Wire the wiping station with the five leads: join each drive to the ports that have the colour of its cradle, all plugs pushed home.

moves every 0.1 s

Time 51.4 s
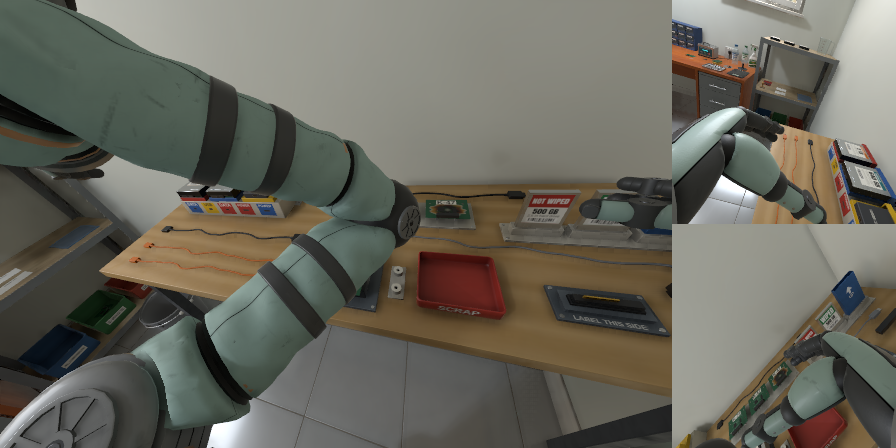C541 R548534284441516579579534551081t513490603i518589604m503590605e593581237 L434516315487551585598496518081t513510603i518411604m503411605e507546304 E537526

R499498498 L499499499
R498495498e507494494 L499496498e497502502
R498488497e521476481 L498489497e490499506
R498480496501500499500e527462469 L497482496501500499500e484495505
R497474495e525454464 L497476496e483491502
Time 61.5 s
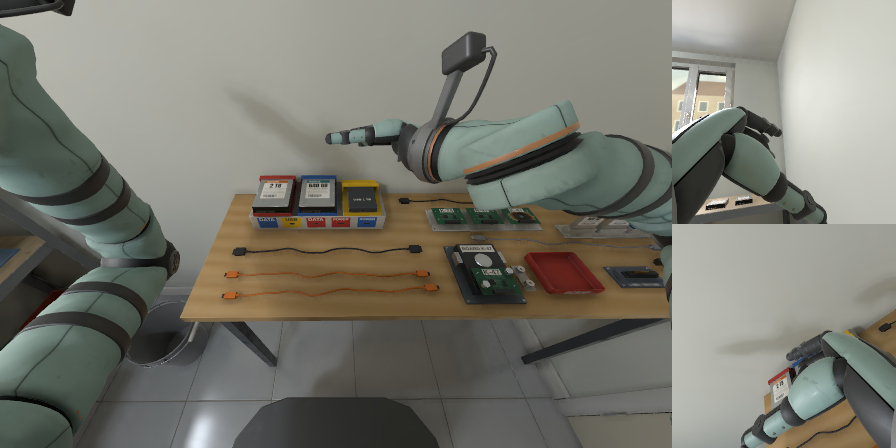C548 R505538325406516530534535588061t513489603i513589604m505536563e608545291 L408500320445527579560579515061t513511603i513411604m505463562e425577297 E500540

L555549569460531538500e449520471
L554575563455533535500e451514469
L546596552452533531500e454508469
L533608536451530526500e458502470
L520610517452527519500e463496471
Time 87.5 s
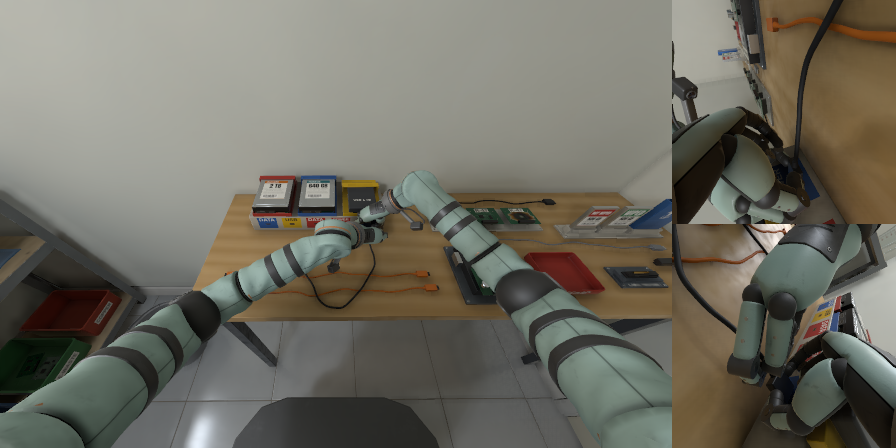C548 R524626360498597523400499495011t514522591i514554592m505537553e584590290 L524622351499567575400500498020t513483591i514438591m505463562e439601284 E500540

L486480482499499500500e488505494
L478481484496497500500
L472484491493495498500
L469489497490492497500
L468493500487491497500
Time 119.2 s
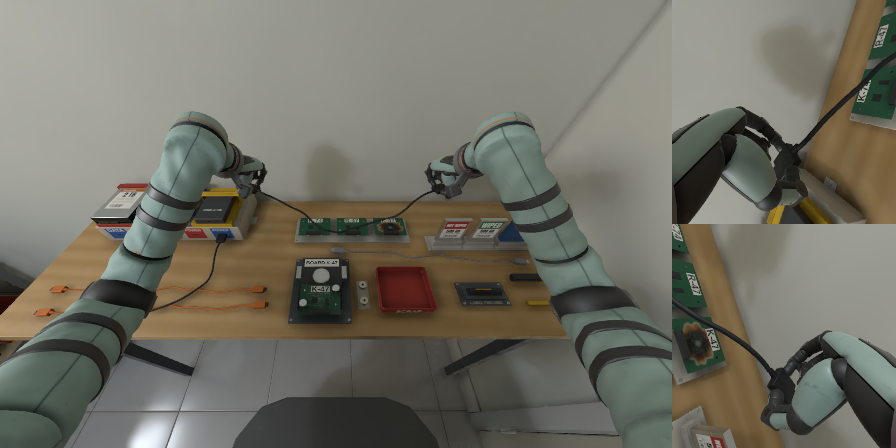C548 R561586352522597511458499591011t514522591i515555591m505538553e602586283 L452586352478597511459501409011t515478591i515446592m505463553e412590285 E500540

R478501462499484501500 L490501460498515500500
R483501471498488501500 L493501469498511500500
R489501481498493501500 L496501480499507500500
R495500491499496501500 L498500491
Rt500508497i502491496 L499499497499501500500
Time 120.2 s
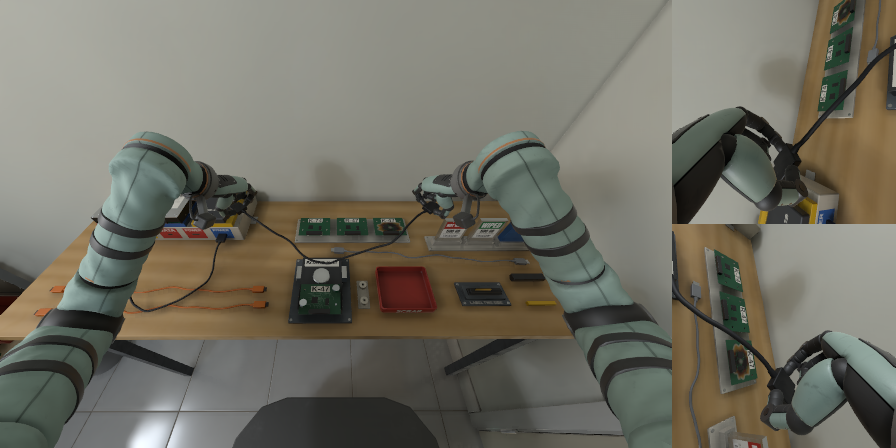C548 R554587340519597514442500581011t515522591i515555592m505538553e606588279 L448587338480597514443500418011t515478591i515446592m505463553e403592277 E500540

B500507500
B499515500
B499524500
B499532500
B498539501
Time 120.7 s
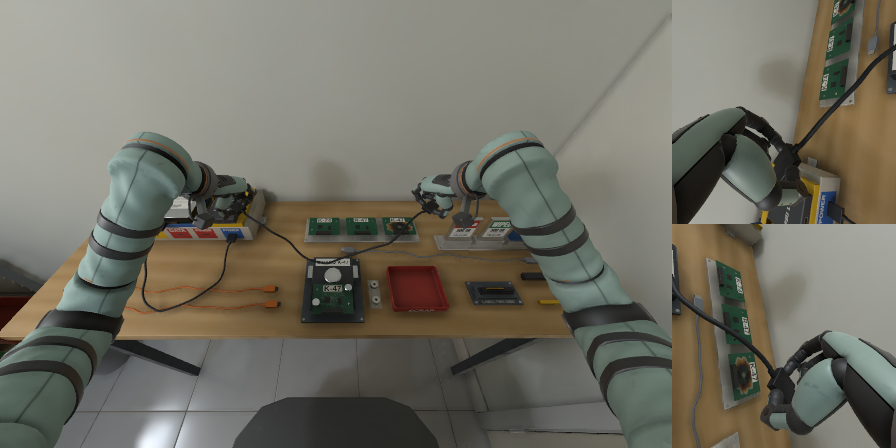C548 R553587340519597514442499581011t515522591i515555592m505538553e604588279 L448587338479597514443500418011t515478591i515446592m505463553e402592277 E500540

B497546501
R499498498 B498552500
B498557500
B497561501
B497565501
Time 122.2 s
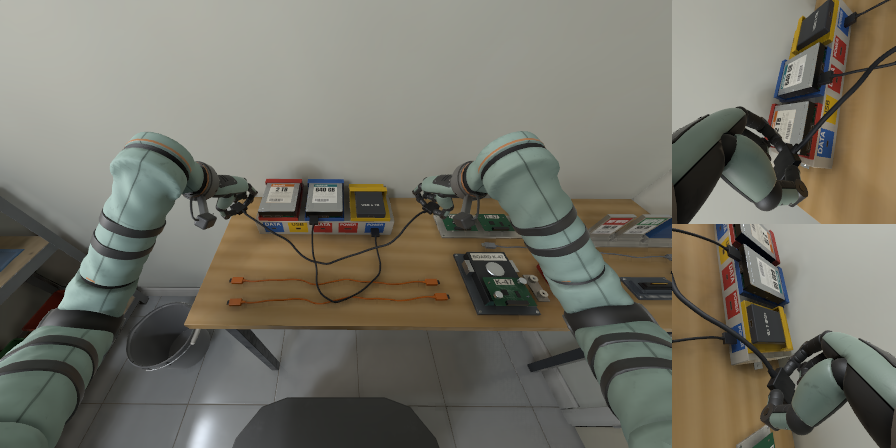C548 R554587339519597514442500581011t515522591i515555592m505538553e607588279 L449587338480597514443500418011t515478591i515446592m505463553e404592277 E500540

B499539500
B499532500
B499524500
B499516500
B499508500
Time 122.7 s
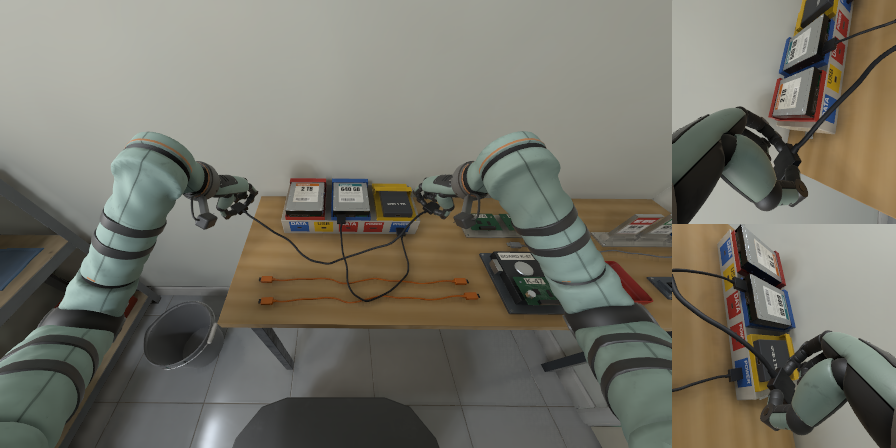C548 R554587339519597514442500581011t515522591i515555592m505538553e606588279 L449588338480597514443500418011t515478591i515446592m505463553e404592277 E500540

hold
hold
hold
hold
hold
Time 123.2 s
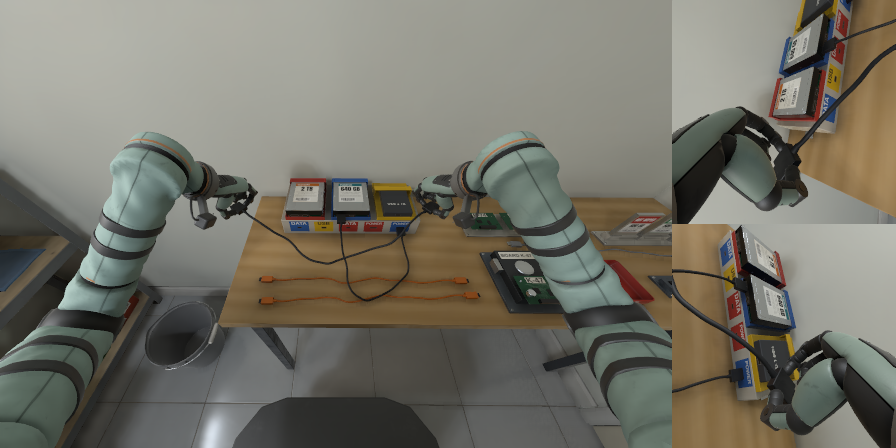C548 R554587340519597514442500581011t515522591i515555592m505538553e605588279 L448587338480597514443500418011t515478591i515446592m505463553e403592277 E500540

hold
hold
hold
hold
R498500499500498500500 L502501499500501500500
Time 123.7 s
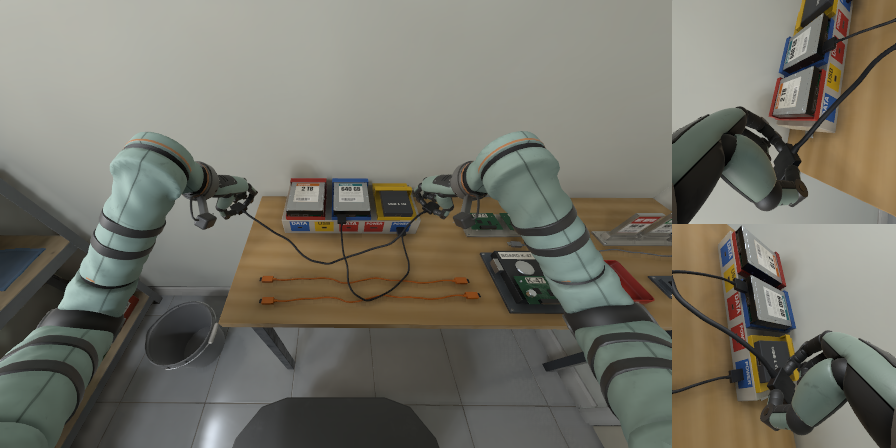C548 R554587339519597514442500581011t515522591i515555592m505538553e606588279 L449587338480597514443500418011t515478591i515446592m505463553e403592277 E500540

R495503499500496500500 L505504499500502500500
R491507500500492500500 L509508500500505500500
R487510501499488501500 L513512501500507500500
R483513501499485501500 L517516501500508500500
R481515501499483501500 L518518501500509500500
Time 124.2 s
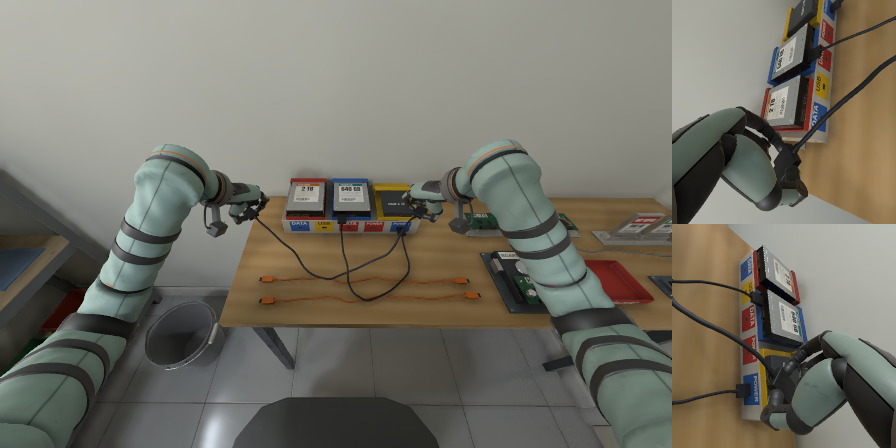C548 R548592340516597516428500569011t515522591i515555592m505538553e602592279 L455594339481597516435500424011t515478591i515446592m505463553e408597276 E500540

R481515502499483501500e483514501 L519519501500510500500
R481516502499483501500 L520519501501510500500
R481516501499482501500i501493497 L520518501501510500500e517514496
R481516501500482501500t500505498 L519519501500510500500e516512496
R483517502500483501500t500504499 L517520501500509499500e513511495
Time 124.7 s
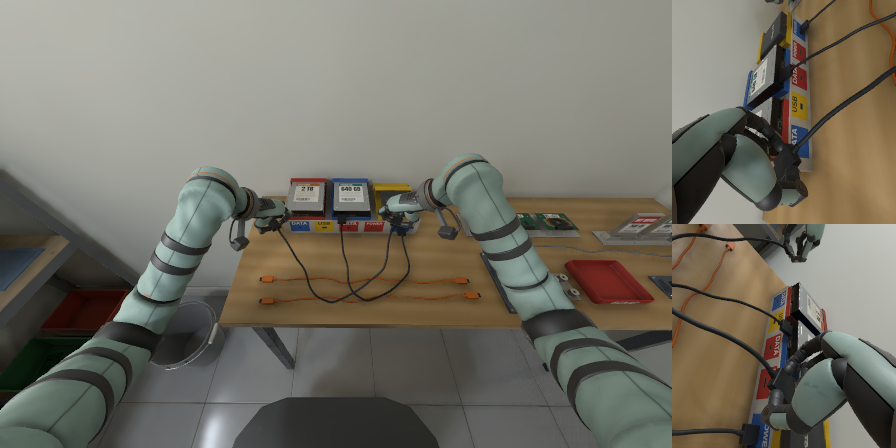C548 R538601342509598518410500544011t515522591i515555592m505538553e593599279 L464604341484597519423500436011t515478591i515446592m505463553e416604274 E500540

R485519504500483500500t500505498 L514522501500509499500e510510494
R487521505500483500500t500506498i501492496 L509525500500510500500e507510492
R490523506500483501500t500508497i502491495 L505527500500510500500e505510490
R493525506500484501500t500509497i502490495 L502528500500509500500
R496525507500487501500t500510496i502489494 L499528501500508500500
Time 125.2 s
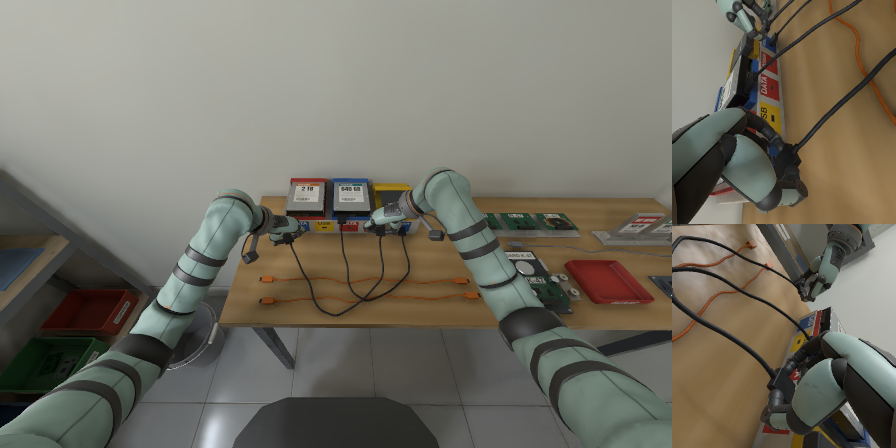C548 R531614345502598519401499513011t514522591i515554591m505538553e586602280 L470618342488597521413500451011t515478591i515446592m505463553e419610269 E500540

R498522507501491500500 L498525502501505500500
R498518505501494500500 L498522503501503500500
R499512503 L498516503
R500506502t500506497i501492496 L498510502
R500502501t500503499i501494498 L499505500
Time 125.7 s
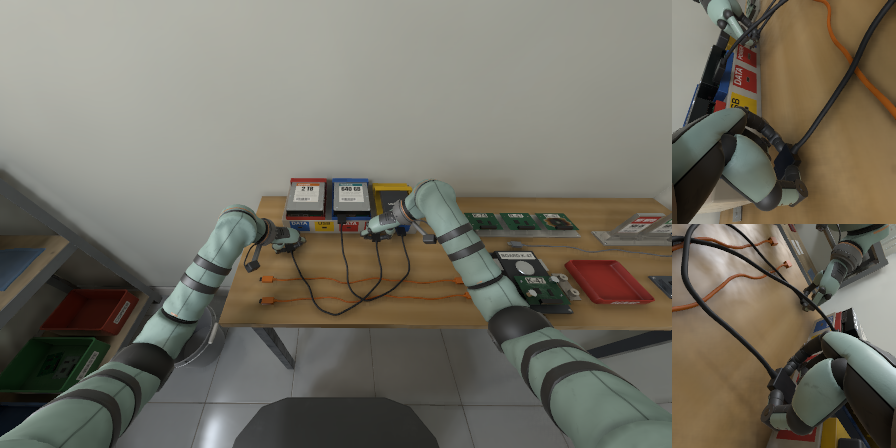C548 R529625348498598520400499500011t514522591i515554591m505538553e582604280 L469632344489597522409500458011t515478591i515446592m505463553e420612266 E500540

L500502500
hold
Ri501494497
R500498499
hold
L500499499t500492497i501509496
Lt500497499i500503499
Lt500501500i500499500
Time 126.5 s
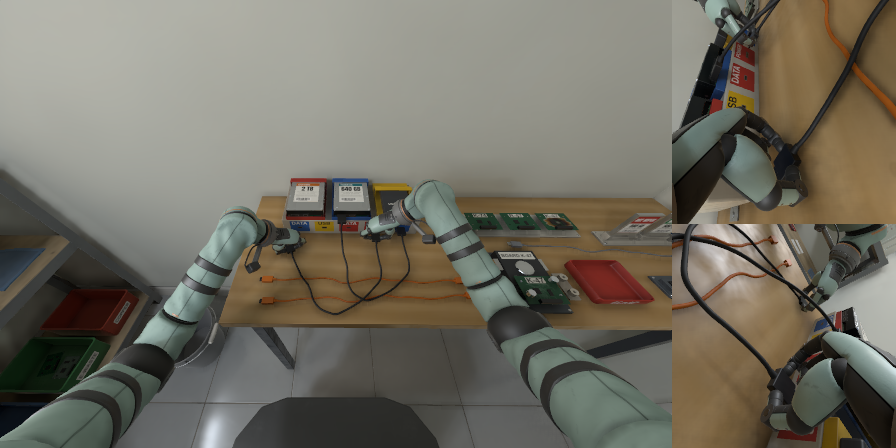C548 R529625348499598520400499500011t514522591i515554591m505538553e582604280 L469632344489597522409500458011t515478591i515445592m505463553e420612266 E500540

Lt500502500
Lt500503500i500498500
Lt500503500i500497500
Lt499506500i499493500m500500501
Li499491500m500501505
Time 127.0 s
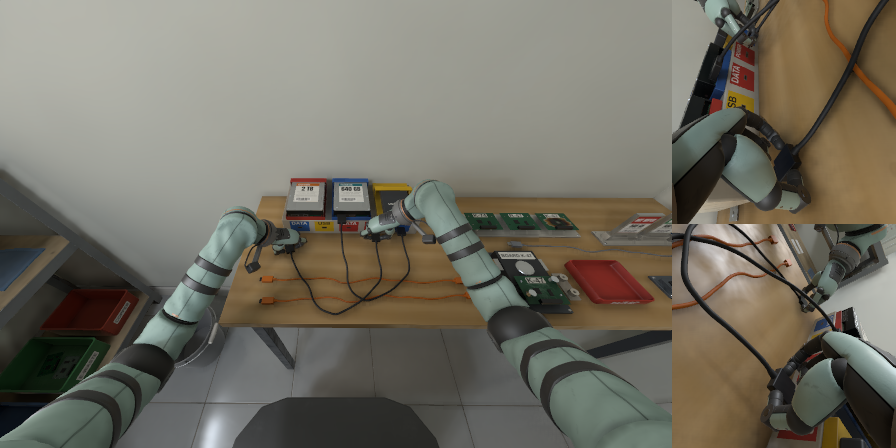C548 R529625348499598520400499500011t514522591i515554591m505538553e582604280 L469632344489597522409500458019t514484591i515440591m505463554e420612266 E500540

Li498492500m500501506
Lt499500500i498494500m500501506
L500498499m500500505
L500496499i500499500
L500492499t500495499i500506499m500500501
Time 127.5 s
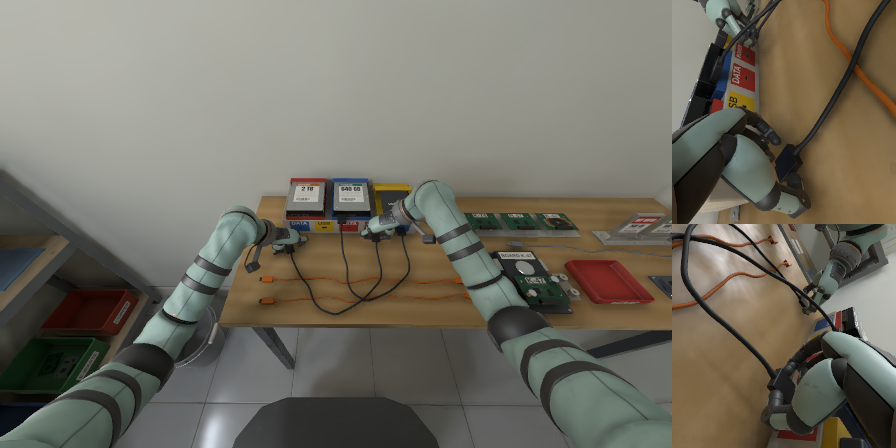C548 R529625348499598520400499500011t514522591i515554591m505538553e582604280 L469632344489597522409500458023t513485591i513434591m505464562e420612266 E500540

L501483498t501492498i502510498m500500498e501497506
L502476496500501500500t500501500i500500501m500500501e501495508
L508474494502503500500i500498501
R500499500 L515476493505505501500
R500499501499500500500 L523482493508508502500
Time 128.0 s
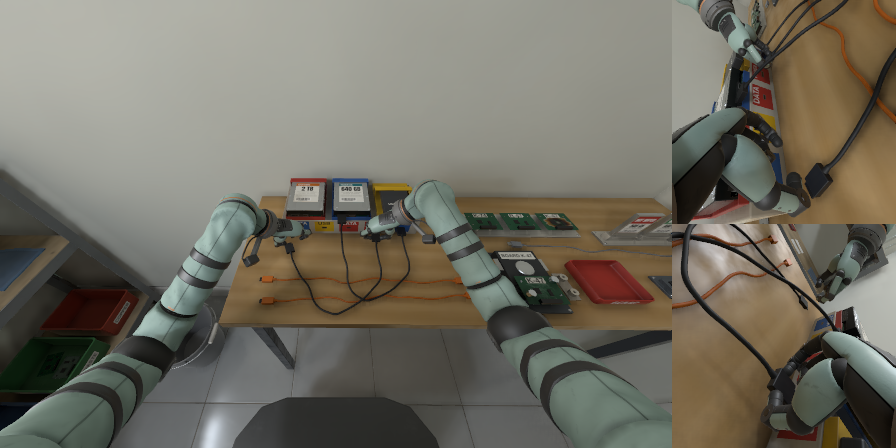C548 R529625349499598520400499500011t514522591i515554591m505538553e582604280 L473621342490596527408501462021t513484591i514437591m505464563e420610269 E500540

R500499502 L529487492510511502500
R500500502500499501500 L532489492511512502500
R500500501500499501500 L532490492511512502500
R500499501 L532490492511512502500e516503503
R500499502 L531490492511512502500e516502502
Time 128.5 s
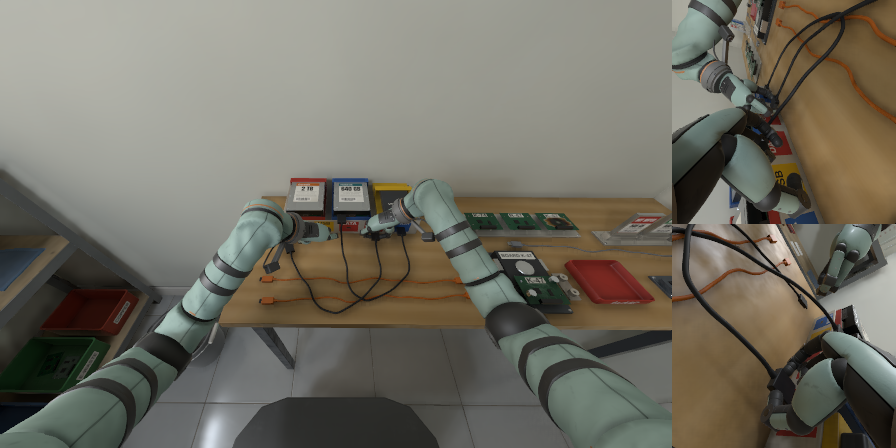C548 R529626350497598518400498499011t514522591i515554591m505538553e581603281 L492615339494587549401502485022t513485591i514437591m505464563e426611271 E500540

R500499502500500500500 L530490493511511502500e514501503
R500499501 L528490493510510502500e512500504
R500499500499500500500 L521493494508508501500
R500498500 L513495496505505501500
L505497498502502500500
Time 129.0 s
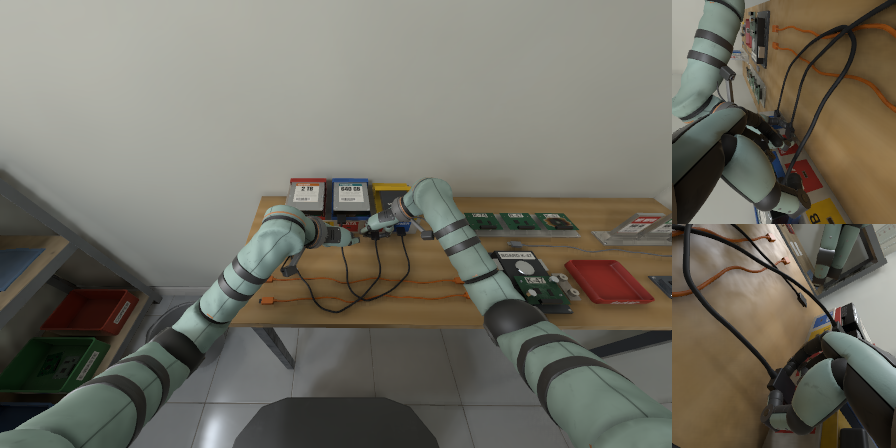C548 R529626351497598517400497499011t514522591i515554591m505538553e580602282 L503611337499579562400499500022t513485591i514437591m505464563e432611272 E500540

hold
hold
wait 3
L499499500
hold
hold
